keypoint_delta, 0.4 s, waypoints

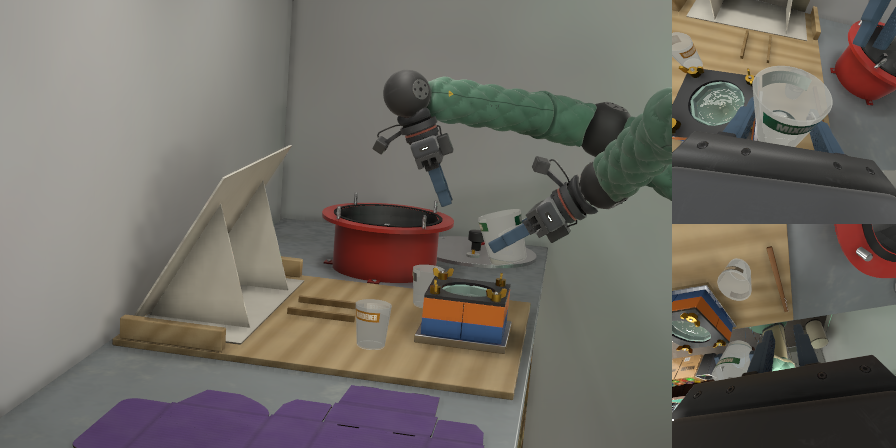R 230 373 2070, 41 91 -5, 13 0 99, 28. L 318 416 1921, -76 59 26, 32 0 95, 67. Base. Camera 576, 1 21 98, 100 -7 0

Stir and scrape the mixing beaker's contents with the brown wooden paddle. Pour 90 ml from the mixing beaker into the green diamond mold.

R500500500500500500500500500 L522569564468440507471441516 B500500500
